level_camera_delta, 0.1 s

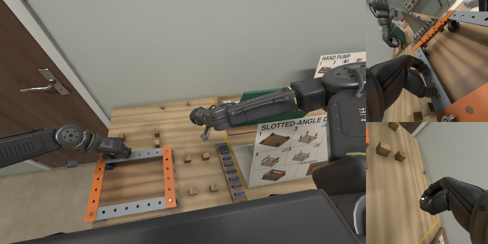R 67 524 371, 13 96 23, -73 -7 68, 8, tips 12 29 104, 20 49 105, 5 50 105, -9 36 47, -18 35 43. L -259 547 216, 0 100 0, -99 0 -15, 40, tips 13 -12 104, 20 -65 105, 5 -65 105, -9 -33 55, -18 -33 50. Base. Head -9 54. Camera 644, 0 81 58, 100 0 0

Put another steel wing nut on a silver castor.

R470495473500476500492t500510497i499497499m500493497r500499500l501499500 L499507500500500499499t500499500i500500500m500499500r500500500l500500499 B500500500
